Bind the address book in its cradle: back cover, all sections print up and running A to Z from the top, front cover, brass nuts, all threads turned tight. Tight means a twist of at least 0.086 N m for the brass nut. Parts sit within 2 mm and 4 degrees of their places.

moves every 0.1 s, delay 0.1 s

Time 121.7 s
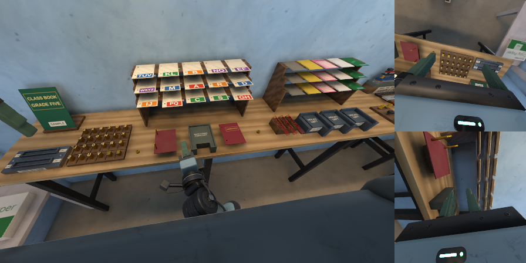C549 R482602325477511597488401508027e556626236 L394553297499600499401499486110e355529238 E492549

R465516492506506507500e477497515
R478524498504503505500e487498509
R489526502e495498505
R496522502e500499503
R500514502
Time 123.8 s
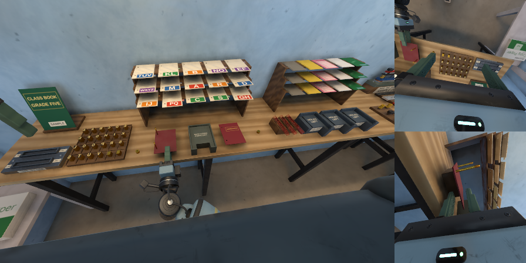C549 R466617333486500599500400500027e544624247 L394553297499600499401499486110e355529238 E492549

R500500500
R500500500500500500472
hold
hold
hold
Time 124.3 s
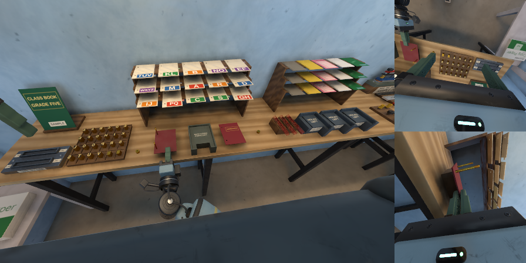C549 R466617333486500599500400500002e544624247 L394553297499600499401499486110e355529238 E492549

R500499500
R500495500
R501489500
R503481500
R508478501e506501502
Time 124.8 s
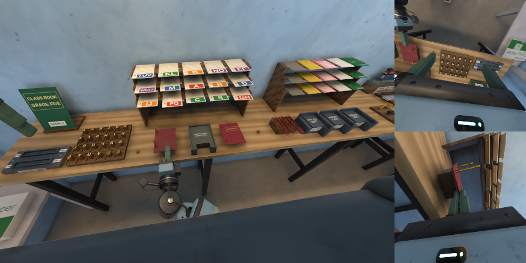C549 R467614333486500599500400500001e544624247 L394553297499600499401499486110e355529238 E492549

R520484502500499500500
R532494503
R542499503
R547501504500499500500e545502496
R550502504e549499497
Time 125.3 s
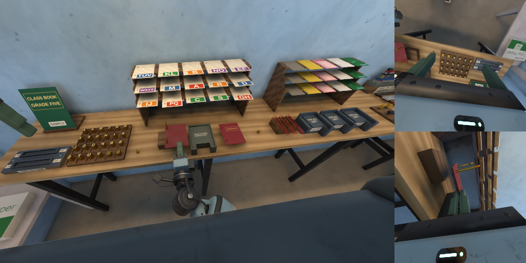C549 R479608334485500599500400500001e555625246 L394553297500600499401499486110e355529238 E492549

R549502504e548497496
R542502503e541495496
R533503503500499500500e532495496
R520506502e520496496
R509509500e508498497
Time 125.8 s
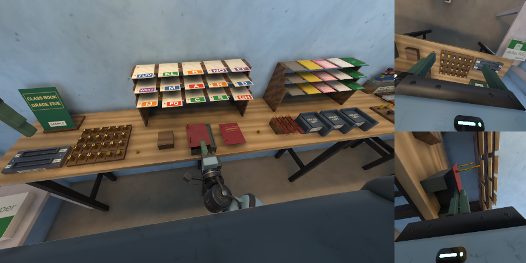C549 R504610336482500598500400500001e578623244 L394553297500600499401499486110e355529238 E492549

R502506500
R500503500
hold
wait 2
R502500503500501500500
R503500505500502500500
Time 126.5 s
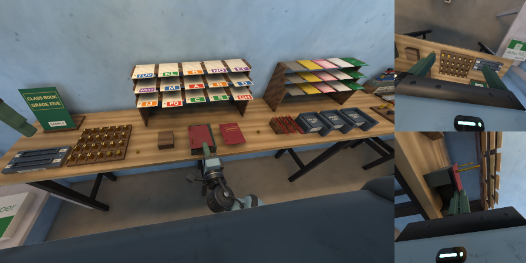C549 R505612336483500598500400500001e580623243 L394553297499600499401499486110e355529238 E492549

R504500506500503500500
R504500505
hold
R501500501
hold
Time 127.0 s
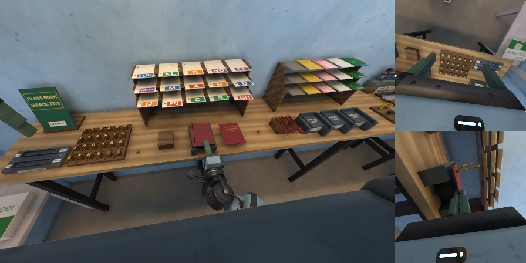C549 R507612338486501599500400500001e580623244 L394553297499600499401499486110e355529238 E492549

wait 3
R501501500
R501504500
R500508500
R500508500
R500506499
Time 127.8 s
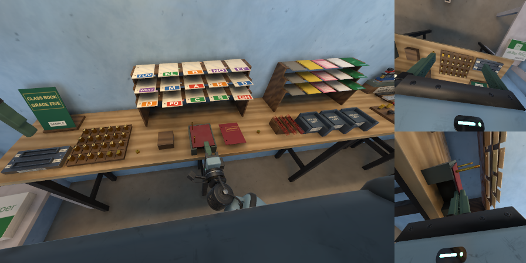C549 R507614338486501599500400500001e580623243 L394553297499600499401499486110e355529238 E492549

hold
hold
hold
R500500500500500500519
hold
hold
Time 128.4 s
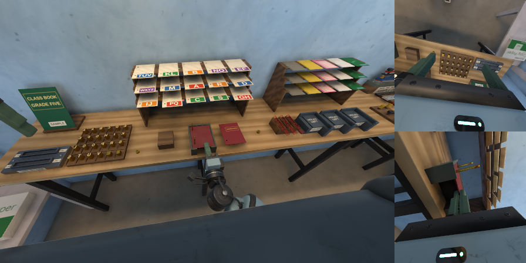C549 R507615338486500599500400500001e580623242 L394553297499600499401499486110e355529238 E492549

hold
R500500497
R501500491
R502500486e506499492
R502499485e506499492
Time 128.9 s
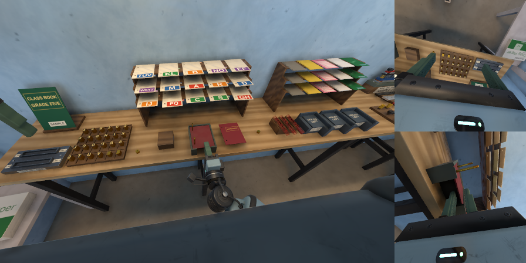C549 R507615337486500599500400500020e580623241 L394553297499600499401499486110e355529238 E492549

R500494488e502500494
R496486493e497501498
R491474497500500500508e490502504
R485460499e481504510
R478456504e471505517
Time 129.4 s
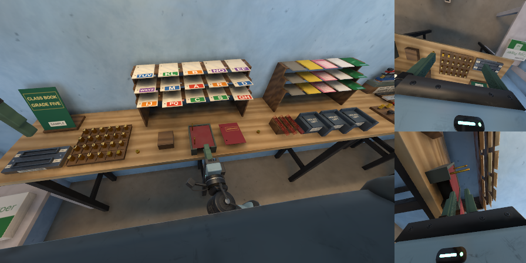C549 R506611331486500599500400500020e580623240 L394553297499600499401499486110e355529238 E492549

R469460511e460503524
R461468518501500500500e453500529
R457476524e451496530
R456481527e452492529
R455482527e453488528
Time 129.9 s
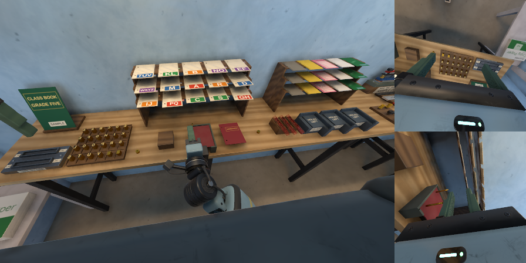C549 R488590338486500599500400500028e558624252 L394553297499600499401499486110e355529238 E492549

R455483527e455484527
R455482527e457481526
R456482528e458477525
R456484528e464472531
R459485530e475466542
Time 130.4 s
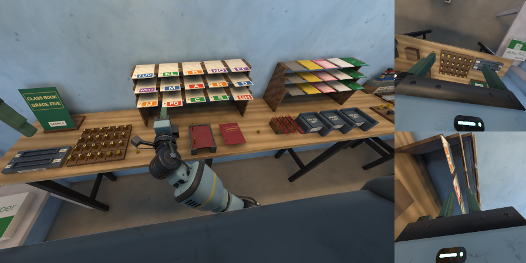C549 R465581353486500599500400500028e534615267 L394553297499600499401499486110e355529238 E492549

R466489534e482463543
R476493538e488463539
R484496539e490467529
R491499535e492476518
R496501525
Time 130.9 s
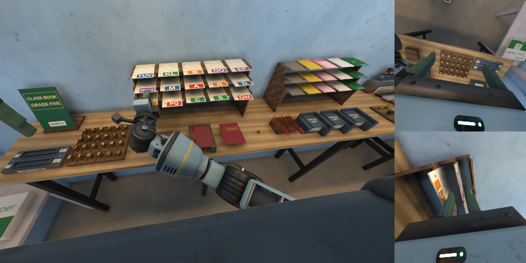C549 R448574371486500599500400500028e523596287 L394553297499600499401499486110e355529238 E492549

R499502515
hold
hold
hold
hold
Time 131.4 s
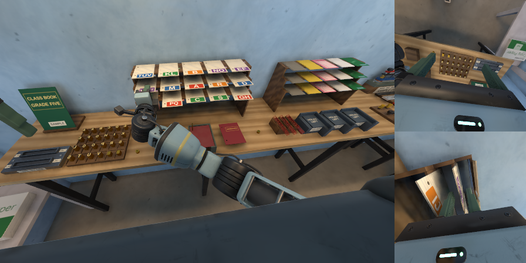C549 R447574378486500599500400500028e521592289 L394553297499600499401499486110e355529238 E492549

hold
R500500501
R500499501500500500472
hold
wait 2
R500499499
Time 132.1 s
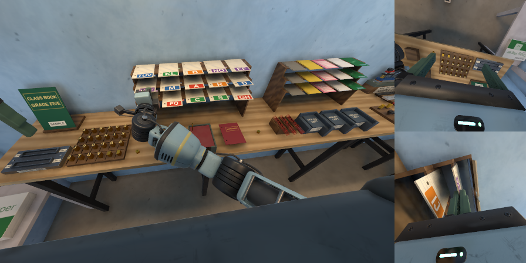C549 R447574379486500599500400500002e521591290 L394553297499600499401499486110e355529238 E492549

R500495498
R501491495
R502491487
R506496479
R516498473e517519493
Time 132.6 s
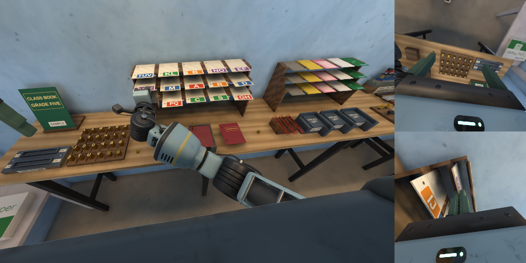C549 R447571376486500599500400500002e522592289 L394553297500600499401499486110e355529238 E492549

R527499471e526524492
R536500471e532526490
R542500471e535526489
R544499472e537523488
R545501473e538521487
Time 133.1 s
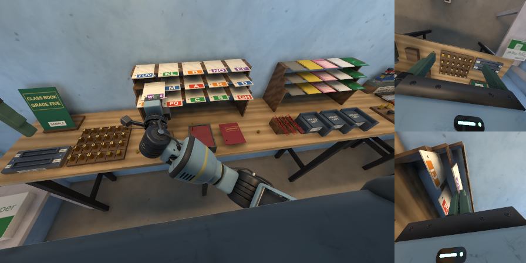C549 R462571360485500599500400500001e536605284 L394553297500600499401499486110e355529238 E492549

R546503473e539519485
R546508475e541518483
R545515479e544516480
R543523483e547513477
R543527484e550510475
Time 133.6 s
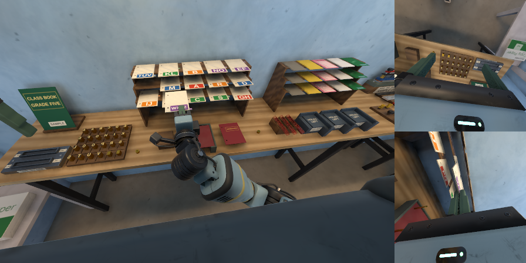C549 R486574346485500599500400500001e557615275 L394553297500600499401500486110e355529238 E492549

R542528485e549507474
R533529488e541504475
R523530490e531502477
R513531493e520501481
R506531495e512502484
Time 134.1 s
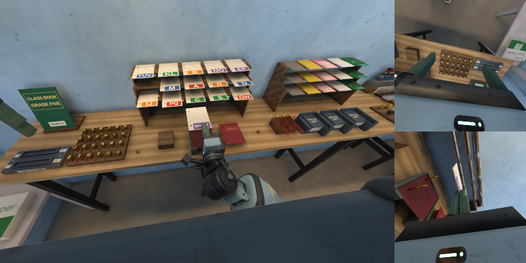C549 R504589339485500599500400500001e580618262 L394553297500600499401499486110e355529238 E492549

R502526497e506502489
R500518498
R500509500499500500500
hold
R500500500
